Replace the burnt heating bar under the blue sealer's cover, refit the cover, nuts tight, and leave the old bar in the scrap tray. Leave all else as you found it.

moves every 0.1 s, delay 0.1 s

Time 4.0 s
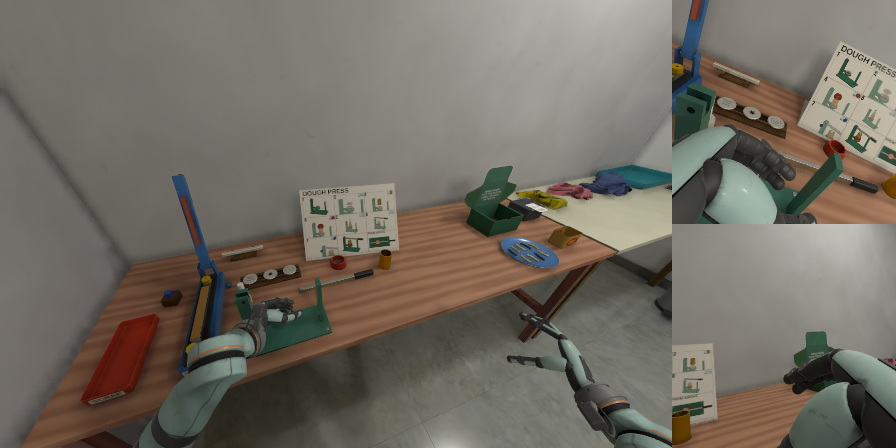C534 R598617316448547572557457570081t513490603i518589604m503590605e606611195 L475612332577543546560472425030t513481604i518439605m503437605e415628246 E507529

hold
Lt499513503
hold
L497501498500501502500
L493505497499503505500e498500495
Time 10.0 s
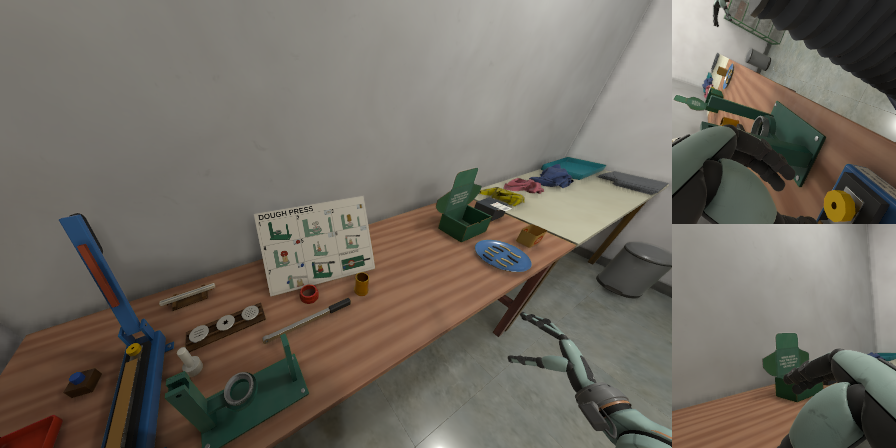C534 R599617315449547572558457569081t513490603i518589604m503590605e606611195 L397630271490595528406501465034t512484604i518437605m503437605e403603188 E507530

E602528
E626535
E638538
E638538
E625534
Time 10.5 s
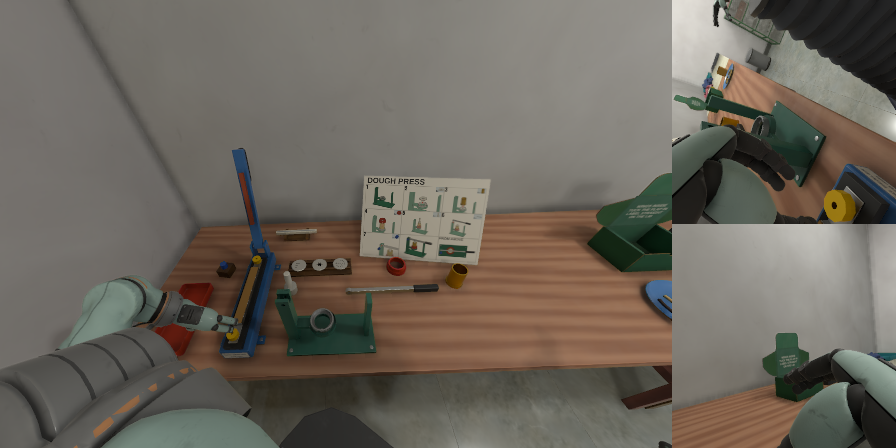C542 R631614242500547588587457522081t513490603i518589604m503590605e567607141 L442627323508595529403501526034t512484604i518437605m503437605e398600252 E543539

E601528
E567518
hold
hold
hold
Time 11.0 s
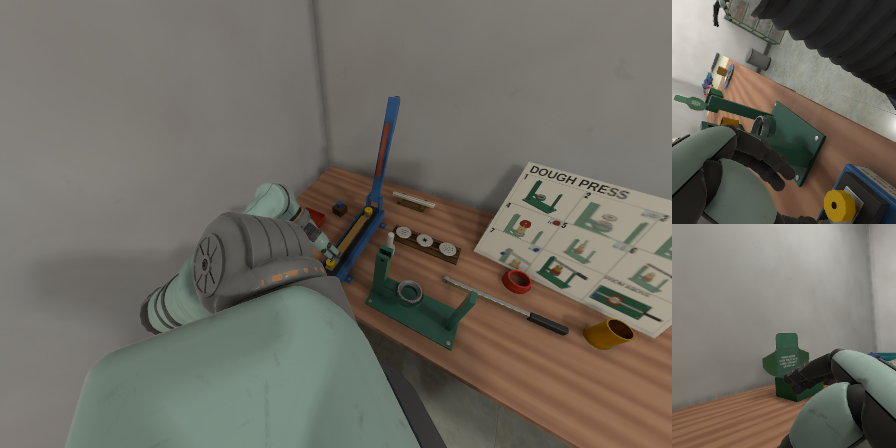C548 R625612187538547580589457484081t513490603i518589604m503590605e524606122 L487625340520595523423501564034t512484604i518437605m503437605e417598294 E567546

hold
hold
hold
L500500500500501500500t500499500
L501503501500506500500t500497500i500501500
L501506501500512500500t501492499i500504500m500502500
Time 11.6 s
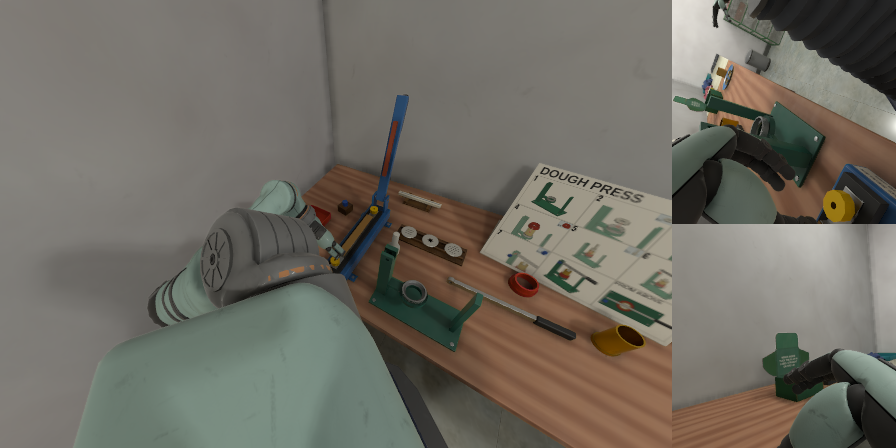C548 R624612185539547579588457482081t513490603i518589604m503590605e522606121 L489625341520595522426501567034t513484604i518437605m503437605e419598296 E568546

L501508502500515500500t500499500i500501500m500501500
L501509502500516500500t500502500
L502509502500516501500
L502508502500516501500
L501508501500516500500t500501500e506501515
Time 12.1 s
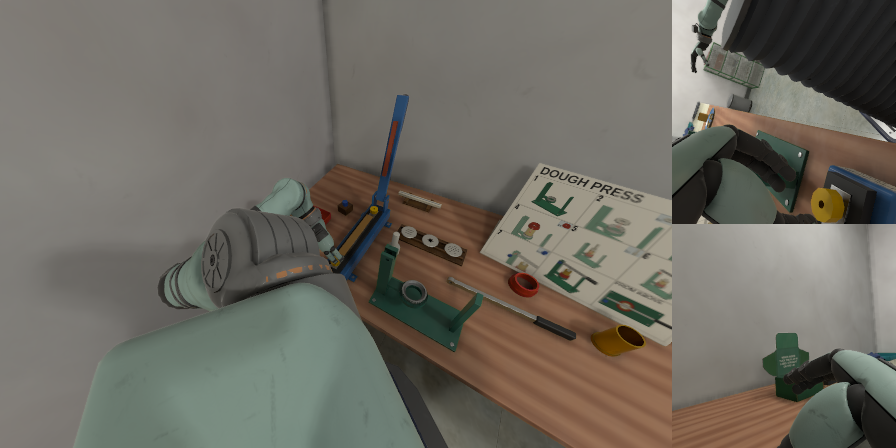C548 R624612185539547579588457482081t513490603i518589604m503590605e522605121 L490631341525596515448500585031t513483604i518439605m503439605e420597304 E568546

L501509501500516500500t500498500i500502500m500502500
L501509501500514501500t500495500i500503500m500501500
L501509501500511501500t500498500i500502500m500501500
L500512501501507500500t500494499i500503499m500502500
L501513500t500499500i500502500
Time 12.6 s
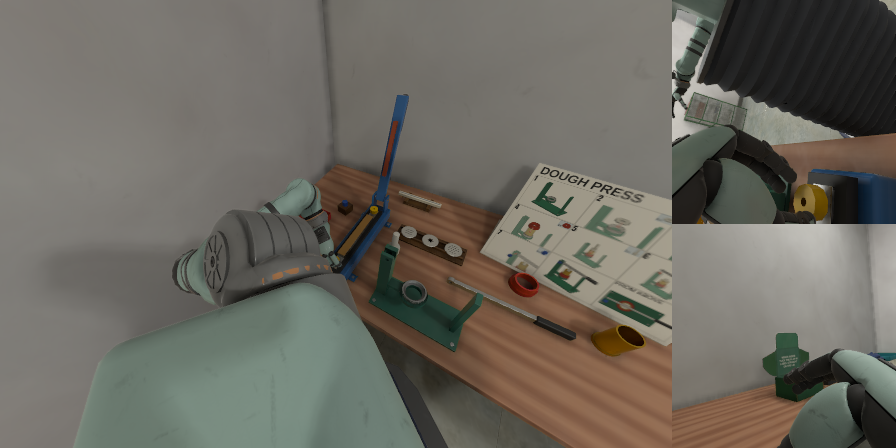C548 R624612185539547579588457482081t513490603i518589604m503590605e522605121 L490636341528596508472500596027t513480604i518441605m504440605e422597311 E568546

L501508499t500497500i500504500m500504500
Lt500502500m500504500
Lt500501500i500504500m500504500
L500499500500498500500i500504500m500504500
L500499500500486500500i500499500m500504500
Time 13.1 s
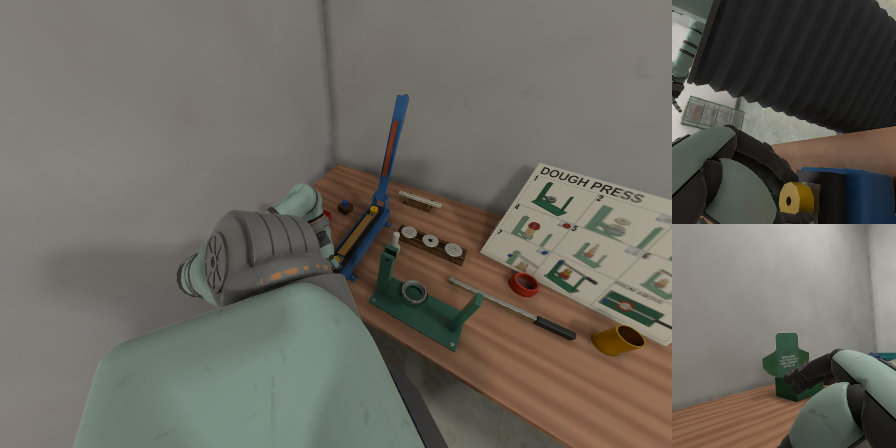C548 R624612185539547579588457482081t513490603i518589604m503590605e522605121 L490640341529595508472500596023t513481604i518445605m504445605e424599310 E568546

L501499499500474500500t500497500i500502500m500501500e501513470
L501499499500469500500t501489498i500506498m500503499
L501499499500468500500t501483496i499511497m500505498
L501499500500468500500t501488497i499508498m500504498e509514462
L501499500500471500500t501491498i500507498
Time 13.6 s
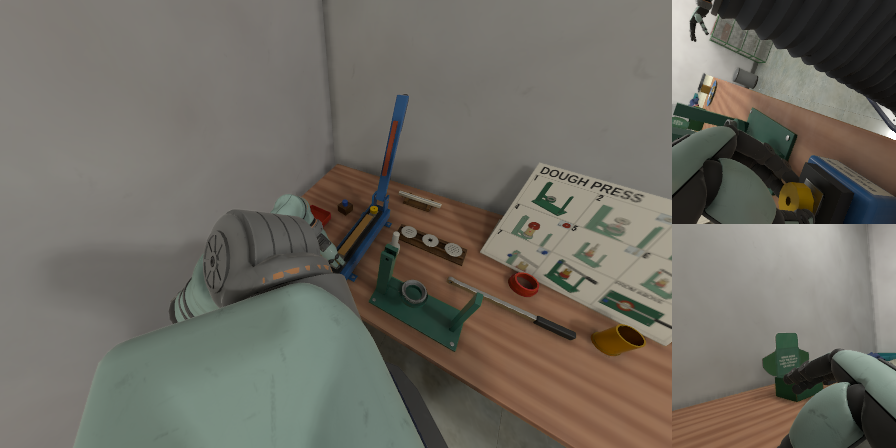C548 R624612185539547579588457482081t513490603i518589604m503590605e522606121 L490640341521596521429500570020t513478604i518446605m503445605e424604296 E568546

L501499500500482500500t500498500i500503500m500502500
Lt500502500i501500500m500500501
Lt500502500i500499500m500499500
Lt500499500i500501500m500501500
Lt500499500i500501500m500500499
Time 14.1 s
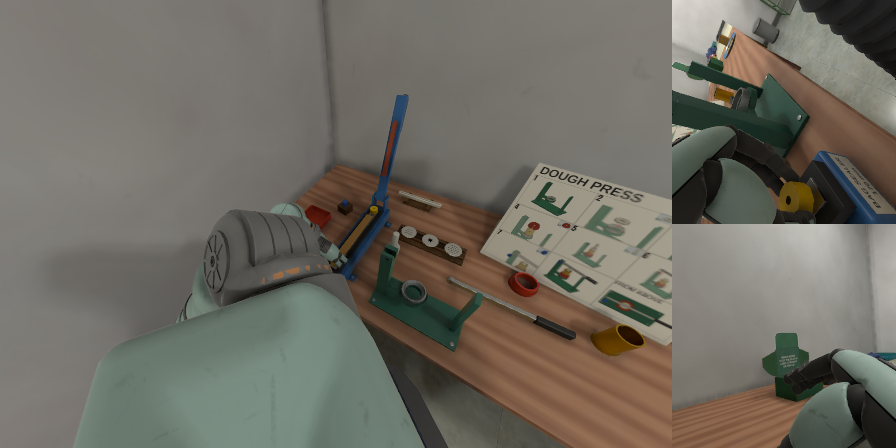C548 R624612185539547579588457482081t513490603i518589604m503590605e522606121 L490640341516596525415500553023t513480604i518444606m503443606e427608286 E568546

L499499500500503500500t500502500i500498500m500498500
L495499496500515500500t500503500i500498499
L490498493500526500500i499498499m500498500e486486520
L481498498499527500500t500500499e485483521
L478498506499522500500t500499500i500498500m500499499
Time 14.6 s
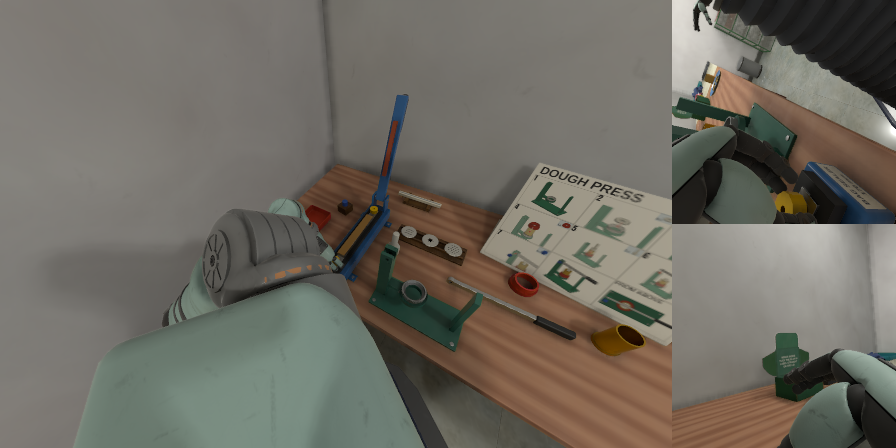C548 R624612185539547579588457482081t513490603i518589604m503590605e522605121 L487639339522595520432500573027t513482604i518442605m503441606e424604290 E568546

L504499519500512500500m500499499
L533499525
L540499511m499507499e520514524
L528501490i498507499m499508499
L499500476m500503500
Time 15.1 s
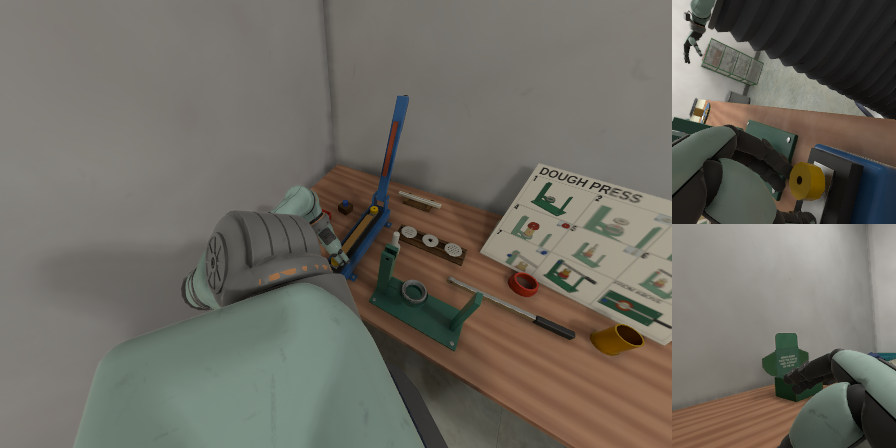C548 R624612185539547579589457482081t513490603i518589604m503590605e522605122 L495639344524596516445500583031t514483605i518439605m504439605e426603306 E568546

L473499473
L464498489t502493499e484488476
L471497509t505489499m500499500e491490497
L502498526t502497500e505500525
L533500530t501500500e519510539
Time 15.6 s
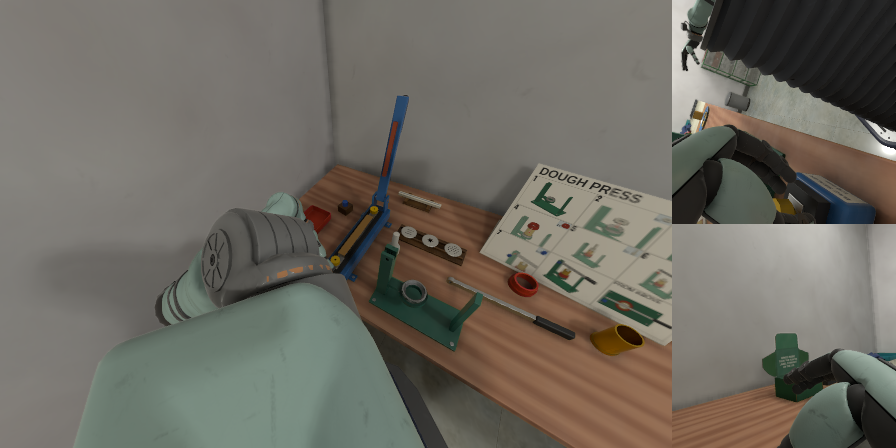C548 R624612185539546580588457482081t513490603i518589604m503590605e522606122 L484639342525595517444500583027t512480604i518441605m504440605e421600297 E568546

L540500512m499506499e519513524
L528501490i499508500m499508499e510510499
L498500475m500502500e494501475
L472499473i500501500e483492464
L464498490t502493500e483487477
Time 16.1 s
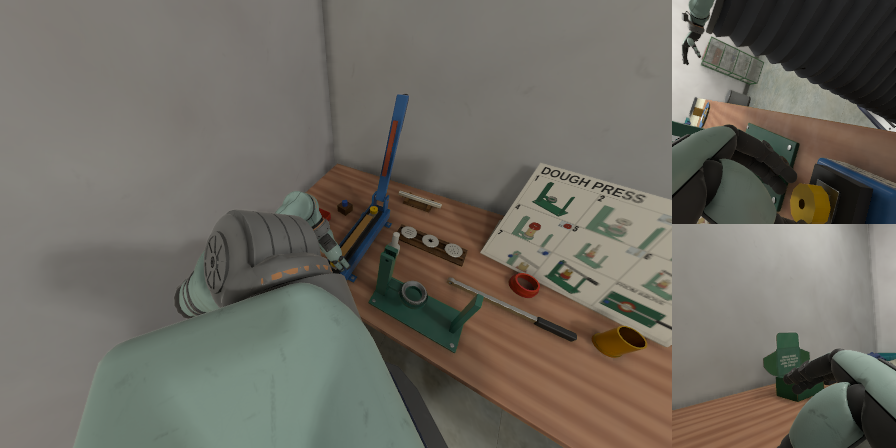C548 R624612184539547579589457482081t513490603i518589604m503590605e521605120 L490639337524596516444500583036t510489605i518441605m503441605e422602296 E568546

L471497509t504489500i500499500e490489498
L503498525t501497500i500499500e506500525
L534500530
L539500512
L527501489i499507500m499507499
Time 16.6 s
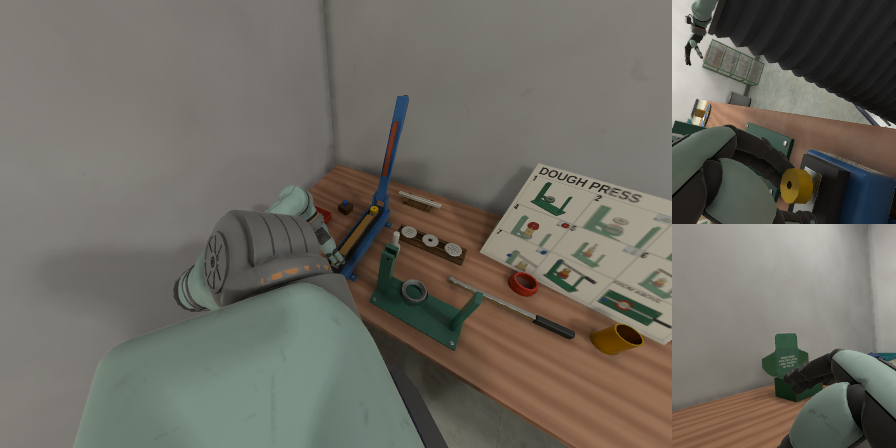C548 R624612185539547580588457482081t513490603i518589604m503590605e522606122 L493639346525596516445500583031t513480605i519435606m504437606e424601305 E568546

L498500474t500501500m500502499
L473499473t498494499i500501500e485494464
L464497490t502493500e484489475
L471497510t505489499e490489498
L502499526t502496500e505500525
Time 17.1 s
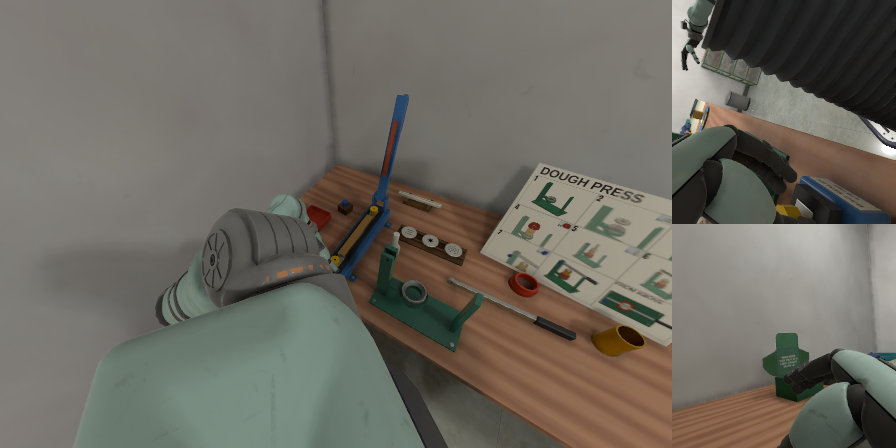C548 R624612185539547579588457482081t513490603i518589604m503590605e522606122 L485639339525595517444500583029t512482605i518441605m504441605e421600296 E568546

L533500529t501499500e519510539
L540500512t500501500e519512524
L528501490m499508499e510509500
L498500475m499502500e494501475
L472500473e483493464
